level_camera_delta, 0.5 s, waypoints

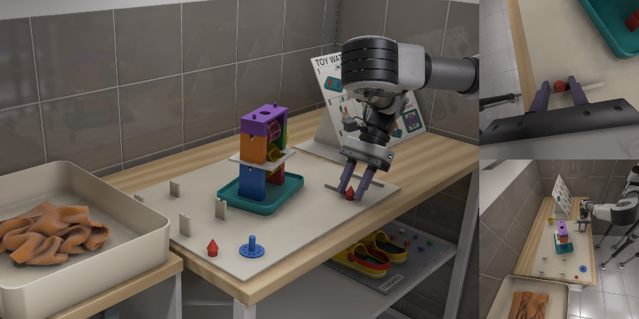R 268 563 1174, -38 84 -37, -69 1 73, 37. Base. Camera 590, 1 38 92, 100 -2 0

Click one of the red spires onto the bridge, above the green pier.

R499488500500500500463 B500500500
